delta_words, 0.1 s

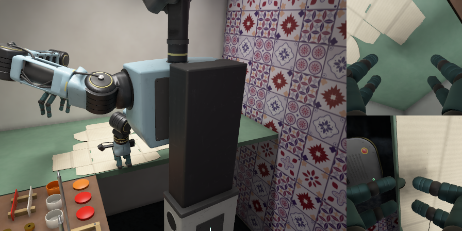R -212 588 907, -10 97 24, -38 -26 89, 19, tips 19 -18 109, 19 18 109, -19 18 109, -19 -17 109. L -495 383 989, -16 98 -7, -42 -13 -90, 75, tips 19 46 131, 19 -46 131, -19 -45 131, -19 46 131. Base. Camera 607, 1 37 93, 100 -1 0

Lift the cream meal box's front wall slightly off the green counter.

R right 0 open 1t500500499i500500500m500500500r500500500 L right 11 down 18 away 20 tipnear 2 cw 17 tipright 1 open 1t500500500i500500500m500500500r500500500 B500500500
